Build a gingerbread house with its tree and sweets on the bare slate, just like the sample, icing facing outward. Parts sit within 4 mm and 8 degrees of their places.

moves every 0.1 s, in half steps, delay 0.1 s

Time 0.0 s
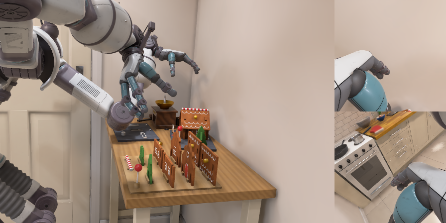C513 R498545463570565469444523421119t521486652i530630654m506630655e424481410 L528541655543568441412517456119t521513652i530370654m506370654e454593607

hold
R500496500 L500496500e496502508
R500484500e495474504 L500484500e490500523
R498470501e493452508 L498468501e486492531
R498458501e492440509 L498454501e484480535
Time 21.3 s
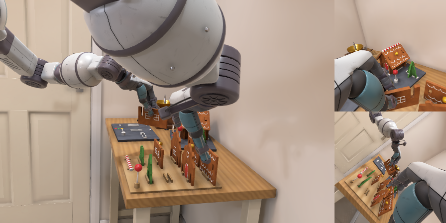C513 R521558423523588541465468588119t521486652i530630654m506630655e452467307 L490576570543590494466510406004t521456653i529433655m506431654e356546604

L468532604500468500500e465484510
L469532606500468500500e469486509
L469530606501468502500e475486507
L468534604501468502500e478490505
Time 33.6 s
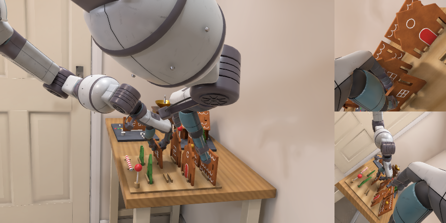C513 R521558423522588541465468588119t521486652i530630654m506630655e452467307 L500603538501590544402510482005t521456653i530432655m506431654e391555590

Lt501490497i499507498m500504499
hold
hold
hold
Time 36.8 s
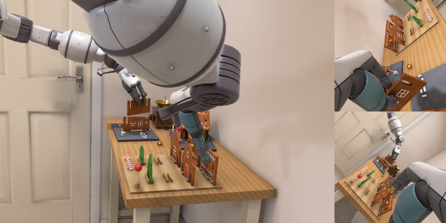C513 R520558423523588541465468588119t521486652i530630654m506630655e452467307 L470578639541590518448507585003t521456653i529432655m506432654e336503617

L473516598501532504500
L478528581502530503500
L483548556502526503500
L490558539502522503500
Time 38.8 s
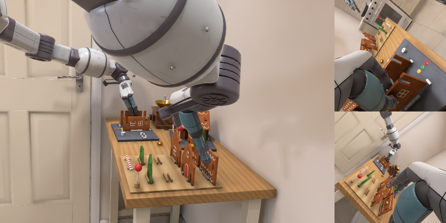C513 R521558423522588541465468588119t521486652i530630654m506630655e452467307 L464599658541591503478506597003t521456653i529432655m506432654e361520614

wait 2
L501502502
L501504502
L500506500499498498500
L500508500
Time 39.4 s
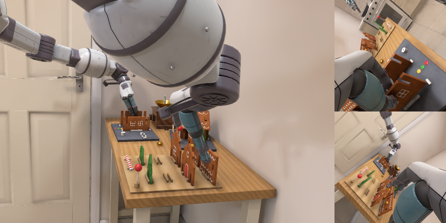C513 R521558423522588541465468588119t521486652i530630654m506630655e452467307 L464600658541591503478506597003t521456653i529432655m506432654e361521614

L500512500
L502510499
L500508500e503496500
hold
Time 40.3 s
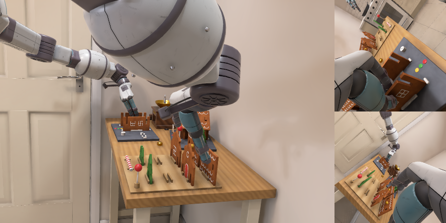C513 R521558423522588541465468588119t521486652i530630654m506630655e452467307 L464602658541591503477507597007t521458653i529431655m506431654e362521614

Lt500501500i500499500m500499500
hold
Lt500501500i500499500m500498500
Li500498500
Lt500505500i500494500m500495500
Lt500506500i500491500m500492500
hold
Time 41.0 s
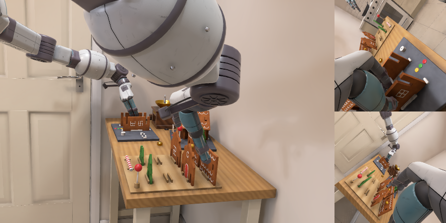C513 R521558423522588541465468588119t521486652i530630654m506630655e452467307 L464602658541591503477507597015t521461653i529426655m506426654e362521614

Lt501501500
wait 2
L500498500
L500492500i501501500
L500482500500502500500
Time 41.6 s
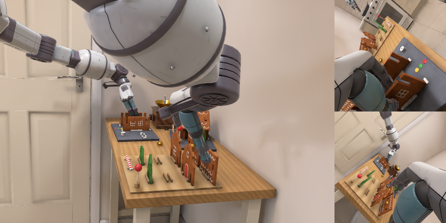C513 R521558423522588541465468588119t521486652i530630654m506630655e452467307 L464601658541591503477507597021t521463653i529421655m506422654e361521614

L502470499
L505460491501506502500t500501500i500499500m500499500
L511454476502512503500
L521458458504520505500
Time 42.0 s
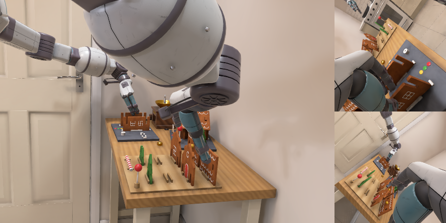C513 R520558423522588541465468588119t521486652i530630654m506630655e452467307 L465593656541591502482506598022t521463653i530421655m506421654e360518615

L530464438503528508500
L539474421505534509500e536492497
L547484407506538511500e546496494
L552488398506540511500e558502490
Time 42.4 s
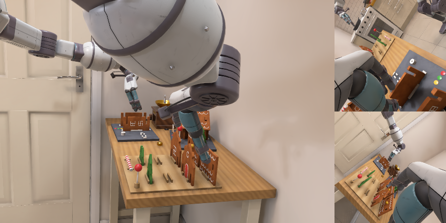C513 R521558423522588541465468588119t521486652i530630654m506630655e453467307 L473588640535594497506501600022t521463653i530421655m506421654e367516614

L554490394506540511500e567506485
L554488394507540512500e572506481
L553492392506540513500e578508477
L553492392506542513500e582508471
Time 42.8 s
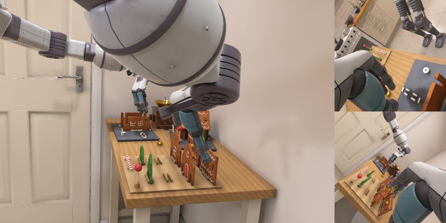C513 R520558423522588541465468588119t521486652i530630654m506630655e453467307 L483586619526596493532498595022t521463653i530421655m506421654e382517610

L554488394506542511500e585504469
L553492392506540511500e588504463
L551492394506540511500e593504457
L553490392507540512500e594502449
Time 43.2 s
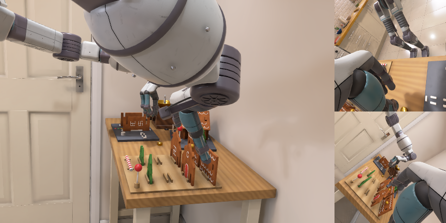C513 R521558423522588541465468588119t521486652i530630654m506630655e452467307 L494584596516598491560498580022t521463653i530421655m506421654e400518603

L553492392507540512500e597500442
L553492392506540511500e600484439
L553492392506540511500e603458437
L550490392507540512500e602448430
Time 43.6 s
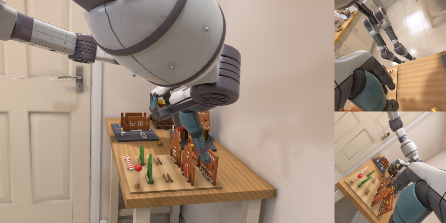C513 R521558424522588541465468588119t521486652i530630654m506630655e453467307 L506582570503600493584501555022t521463653i530421655m506421654e422514590

L548492396507540512500e601446421
L545492406505536509500e589454419
L538492422505528506500e571462426
L527494443504522505500e550472440
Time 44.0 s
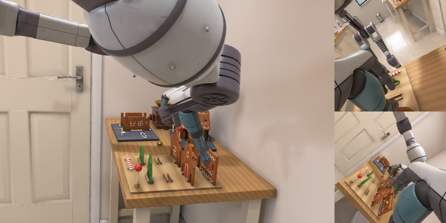C513 R521558423522588541465468588119t521486652i530630654m506630655e452467307 L515581551495600497594506533022t521463653i530421655m506421654e441504573

L517496464502514503500e533484458
L508500481501508502500
hold
L502498499500500500500
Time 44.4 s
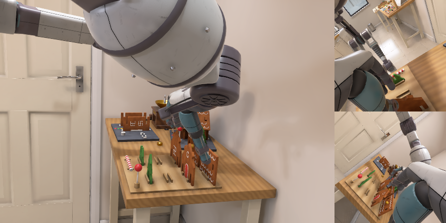C513 R521558423522588541465468588119t521486652i530630654m506630655e452467307 L518580544493600499597507524022t521463653i530421655m506421654e445502567

hold
hold
L499504498
L499510498
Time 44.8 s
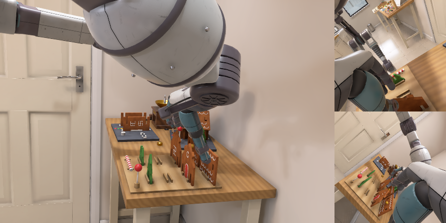C513 R521558423522588541465468588119t521486652i530630654m506630655e452467307 L518580544493600499597507524022t521463653i530421655m506421654e446502567

L498518497499500498500
L498526497
L496534498499500498500
L499540498
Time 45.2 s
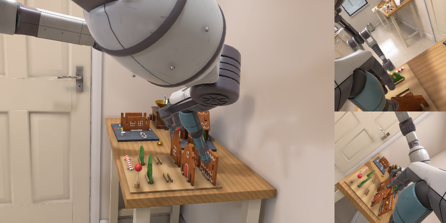C513 R520558423522588541465468588119t521486652i530630654m506630655e452467307 L517586543494600498597507524022t521463653i530421655m506421654e445506567

L499538498
L500532497
L500524500
L500516500
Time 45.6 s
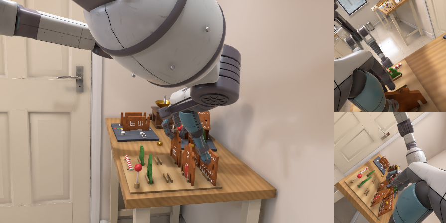C513 R521558423522588541465468588119t521486652i530630654m506630655e452467307 L517593543493600498597507524022t521463653i530421655m506421654e446510565

hold
hold
Lt500498500i500503500m500502500
Lt500495500i500506500m500505500
Lt500495500i500507500
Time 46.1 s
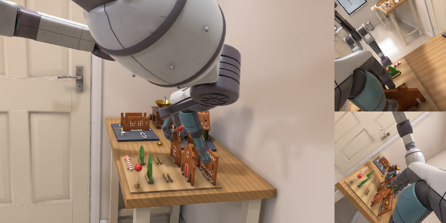C513 R521558423522588541465468588119t521486652i530630654m506630655e452467307 L517594543494600498597507524018t521462653i530424655m506423655e446510565

Lt500495500i500507500m500505500
Lt500495500i500507500m500505500
Lt500496500i500507499m500505500
Lt500495500i500506499m500505500
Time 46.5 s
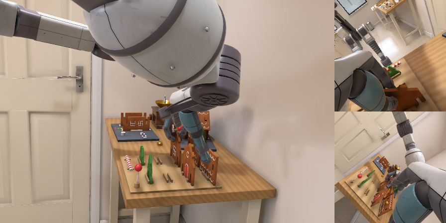C513 R521558423522588541465468588119t521486652i530630654m506630655e452467307 L517594543494600498597507524007t522457653i530431656m506429655e446510565

Lt500500499i500502499m500505500
Lt500497499i500503499m500501500
Lt500493498i499505498m500501499
Lt501489497i499507498
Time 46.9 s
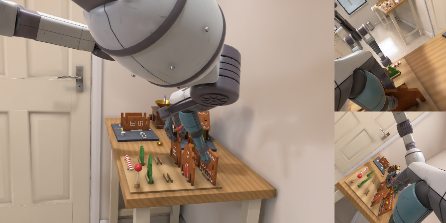C513 R521558423522588541465468588119t521486652i530630654m506630655e452467307 L517594543494600498597507524005t521457654i530432655m506431655e446510565

Lt501488496i499508497m500502498
Lt501489497m500503498
hold
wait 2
L500494500e501490502
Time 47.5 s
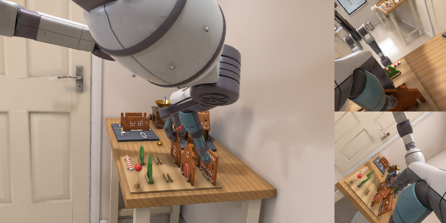C513 R521558423522588541465468588119t521486652i530630654m506630655e452467307 L517594543494600498597507524003t521456653i529433655m506431654e446510565

L498486501
L501472502500496500500
L500460500498492501500
L500440500498484501500
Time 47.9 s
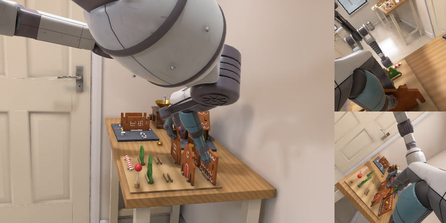C513 R521558423522588541465468588119t521486652i530630654m506630655e452467307 L517590543494600498596507526003t521456653i529433655m506431654e445507567

L498426501500478500500e485464527
L498414501500470500500e482458532
L498408501500466500500e479460535
L498412504498462501500e474466535
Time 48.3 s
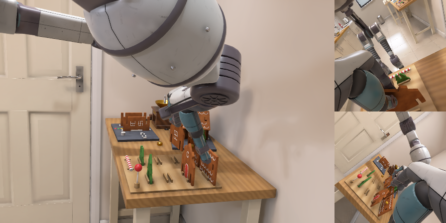C513 R521558423522588541465468588119t521486652i530630654m506630655e452467307 L517573543494600497590506544003t521456653i529433655m506431654e441499574

L496420511498458501500e470470539
L493438526498456501500e457476546
L487458538497454500500e451486554
L482478552497450500500e440496560
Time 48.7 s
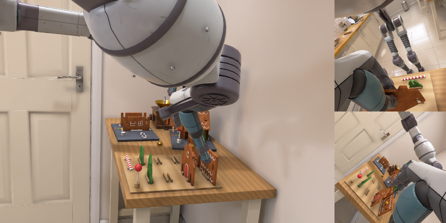C513 R521558423522588541465468588119t521486652i530630654m506630655e452467307 L516557547495600496572506569003t521456653i529433655m506431654e433493583

L478494563498448501500e431502562
L474508571498446501500e427506563
L473512575499446498500e420508563
L473510575499446498500e415506560
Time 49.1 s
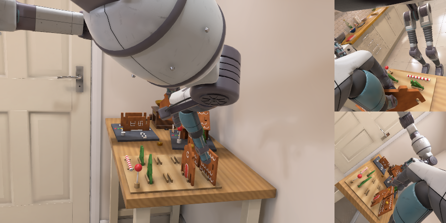C513 R521558423522588541465468588119t521486652i530630654m506630655e452467307 L511556560497600494539507592003t521456653i529433655m506431654e417494597

L473510575499446498500e415504554
L473514575499446498500e414506550
L473512575499446498500e412504547
L473514575499448498500e413502541
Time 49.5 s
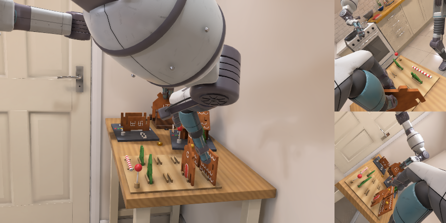C513 R521558423523588541465468588119t521486652i530630654m506630655e452467307 L505559577500600493500507600003t521456653i529433655m506431654e399495607

L473514575499448498500e416500536
L474512574500446500500
L474512574500446500500
L474512574500446497500
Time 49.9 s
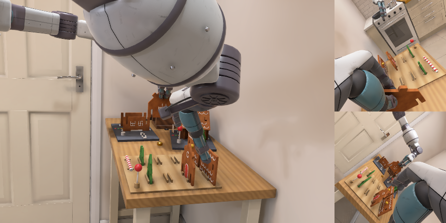C513 R520558423522588541465468588119t521486652i530630654m506630655e452467307 L500562593502600493461507592003t521456653i529433655m506431654e381495614

L473512575500446497500
L471512574500446500500e424492517
L473512572500446500500e429488513
L476512573502448499500e433492509
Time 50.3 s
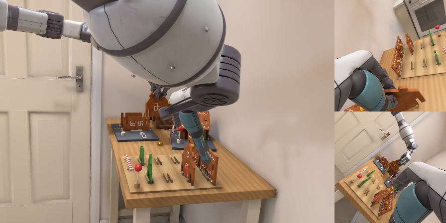C513 R520558423522588541465468588119t521486652i530630654m506630655e452467307 L493565611505600494424507564003t521456653i529433655m506431654e365494617

L474510574500448497500e435492508
L473512572500446497500
L474514574502446499500
L476510573502446499500
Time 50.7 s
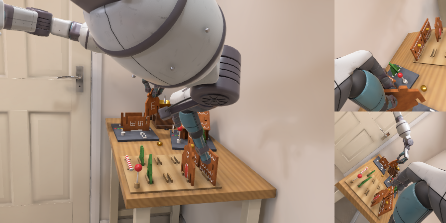C513 R521558423523588541465468588119t521486652i530630654m506630655e452467307 L488567627508600497405508529003t521456653i529433655m506431654e352493619

L474512574502446499500
L474512571503448500500
L476512567503450500500
L481510556503458500500
